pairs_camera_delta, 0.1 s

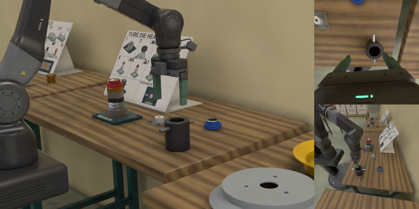R 39 -19 1550, 4 97 26, 67 16 -73, 98. Base. Camera 523, -4 -97 -25

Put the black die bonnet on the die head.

position x=+16 y=+25 z=-19 rotation rx=-0.3 ry=-0.4 rz=-0.5 | base forward=+0 left=+0 turn_left=+0.0
